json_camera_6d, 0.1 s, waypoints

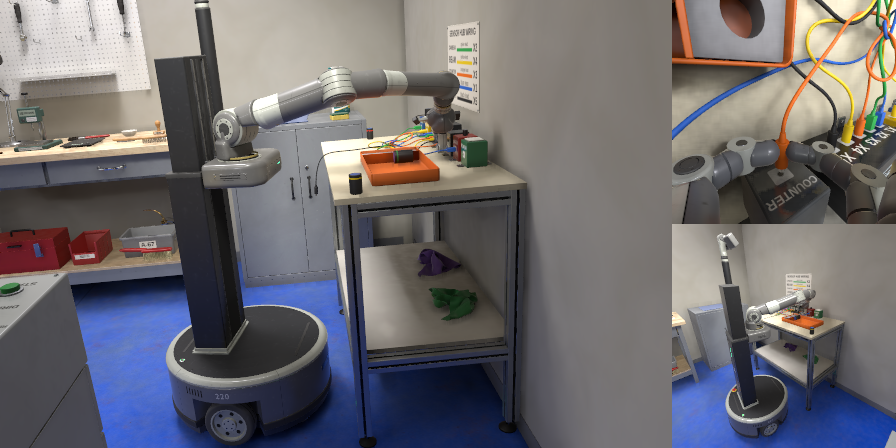R 378 -292 2086, 7 61 79, -8 -79 61, 5, tips 0 -17 157, 30 126 155, 0 12 160, -30 126 156. Base. Camera 1274, -8 -95 -30
{"arm": {"position": [0.378, -0.292, 2.086], "rotation": [-0.994, 0.106, 0.001, -0.083, -0.788, 0.610], "gripper": 0.005, "thumb": [0.000, -0.017, 0.157], "index": [0.030, 0.126, 0.155], "middle": [0.000, 0.012, 0.160], "ring": [-0.030, 0.126, 0.156]}, "base": [0.000, 0.000, 0.000]}

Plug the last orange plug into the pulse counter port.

{"arm": {"position": [0.384, -0.292, 2.086], "rotation": [-0.995, 0.098, 0.000, -0.078, -0.788, 0.611], "gripper": 0.000, "thumb": [0.000, 0.000, 0.146], "index": [0.030, 0.126, 0.156], "middle": [0.000, -0.017, 0.139], "ring": [-0.030, 0.126, 0.156]}, "base": [0.000, 0.000, 0.000]}
